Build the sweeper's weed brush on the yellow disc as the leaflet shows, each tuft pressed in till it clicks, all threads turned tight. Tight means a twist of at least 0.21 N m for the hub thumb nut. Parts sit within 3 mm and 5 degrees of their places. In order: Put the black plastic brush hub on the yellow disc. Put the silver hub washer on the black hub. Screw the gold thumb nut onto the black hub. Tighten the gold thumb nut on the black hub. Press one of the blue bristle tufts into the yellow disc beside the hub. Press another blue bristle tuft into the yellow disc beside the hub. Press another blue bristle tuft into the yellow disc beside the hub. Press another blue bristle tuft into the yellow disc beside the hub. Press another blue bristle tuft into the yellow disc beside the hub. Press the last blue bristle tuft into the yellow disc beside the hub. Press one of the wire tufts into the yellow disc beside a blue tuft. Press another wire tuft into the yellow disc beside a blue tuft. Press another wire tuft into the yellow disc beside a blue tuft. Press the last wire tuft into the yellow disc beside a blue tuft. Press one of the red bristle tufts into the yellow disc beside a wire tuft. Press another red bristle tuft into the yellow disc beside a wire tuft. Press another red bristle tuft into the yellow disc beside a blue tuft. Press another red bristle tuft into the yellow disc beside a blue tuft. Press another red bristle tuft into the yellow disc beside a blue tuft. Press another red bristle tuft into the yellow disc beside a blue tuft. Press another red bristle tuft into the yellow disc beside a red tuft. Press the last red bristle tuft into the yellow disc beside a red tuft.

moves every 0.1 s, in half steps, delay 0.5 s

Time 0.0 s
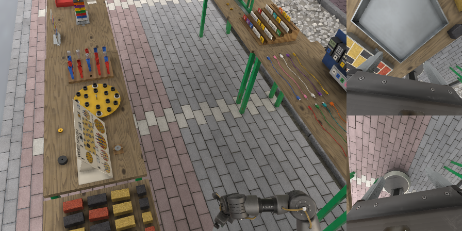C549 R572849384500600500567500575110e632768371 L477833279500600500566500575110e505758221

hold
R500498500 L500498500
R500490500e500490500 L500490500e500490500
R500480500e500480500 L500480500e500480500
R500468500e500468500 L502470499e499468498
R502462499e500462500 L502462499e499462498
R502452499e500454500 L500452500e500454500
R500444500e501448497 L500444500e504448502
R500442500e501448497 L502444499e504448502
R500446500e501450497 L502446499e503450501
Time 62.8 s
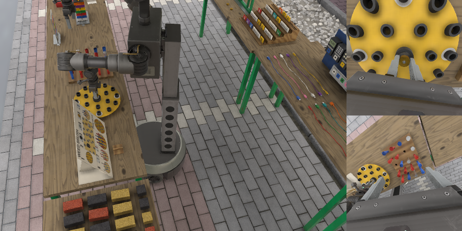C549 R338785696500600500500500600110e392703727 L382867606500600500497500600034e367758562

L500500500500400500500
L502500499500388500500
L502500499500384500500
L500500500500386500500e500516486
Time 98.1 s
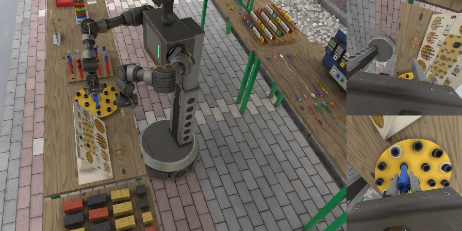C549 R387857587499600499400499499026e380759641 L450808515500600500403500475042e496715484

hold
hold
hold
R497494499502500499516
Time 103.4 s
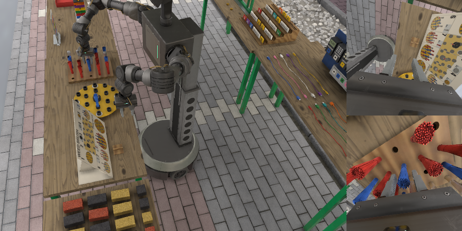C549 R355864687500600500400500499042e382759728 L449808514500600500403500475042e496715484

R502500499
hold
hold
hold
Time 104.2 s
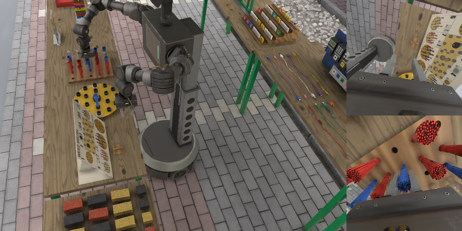C549 R355865687500600500400500499026e382760728 L449808514500600500403500475042e496715484

R553444406e476470449
R556460397e470474432
R559476393e467480420
R559482393
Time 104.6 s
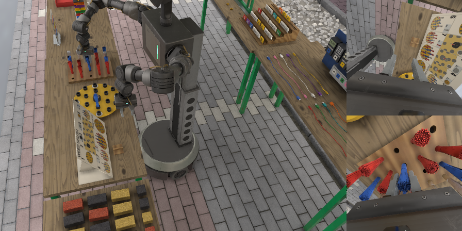C549 R356854684500600500400500499026e383754730 L449808514500600500403500475042e496715484

R560486392
R560486392
R562486391
R562486391e487490381
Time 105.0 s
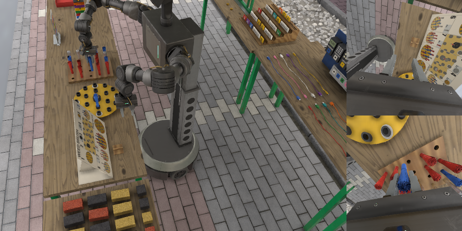C549 R367845664499600501400499499026e377749718 L449808514500600500403500475042e496714484

R560486392e493488382
R560486392e501484380
R562486391e511472373
R561488394e522470371
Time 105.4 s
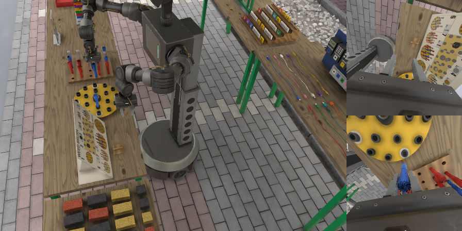C549 R379842643500600501400500499026e372749697 L449808514500600500403500475042e496714484

R560498395
R556514400
R538536429
R518552465
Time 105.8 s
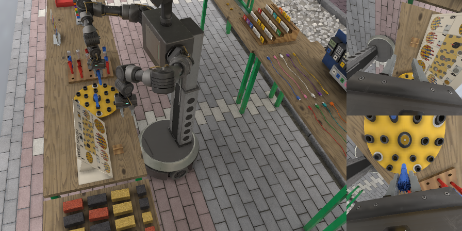C549 R389840624500600501400500499026e371747679 L449808514500600500403500475042e496714484

R505546492
R500530500
R501512502
R500504500
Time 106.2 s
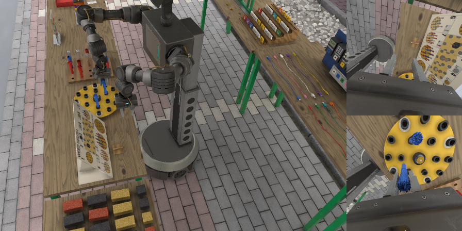C549 R401842602500600501400500499026e376746651 L449808514500600500403500475042e496714484

hold
R500500500
hold
hold
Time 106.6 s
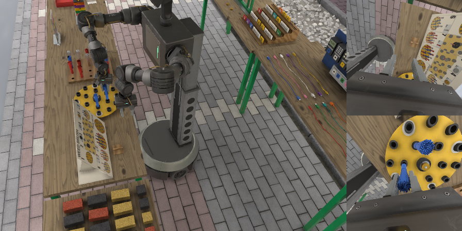C549 R401849601500600500400500499026e377752649 L449808514500600500403500475042e496714484

hold
R500506500
R498512501
R498516501
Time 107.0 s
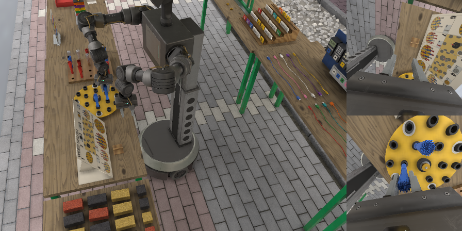C549 R401849601500600500400500499026e377752649 L449808514500600500403500475042e496715484

R498518501
R498520501
R501520502
R501514502e501506497
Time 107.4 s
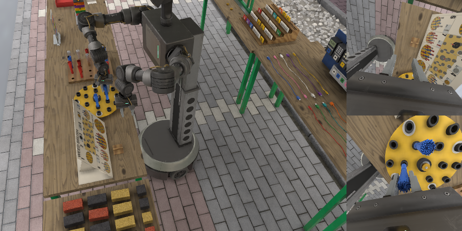C549 R401850601500600500400500499026e377753649 L449808514500600500403500475042e496715484

Re501498497
hold
hold
R500498500
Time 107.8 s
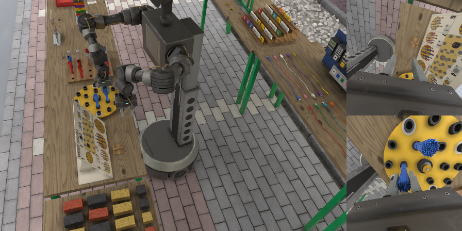C549 R401854602500600500400500499026e377756649 L449808514500600500403500475042e496714484

hold
R500502500
R500512500
R500524500
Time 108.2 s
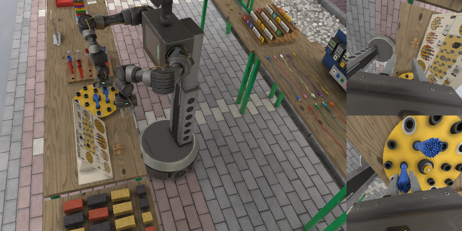C549 R401855602500600500400500499026e377756648 L449808514500600500403500475042e496715484

R500530500
R500532500
R498536501
hold
R498522501
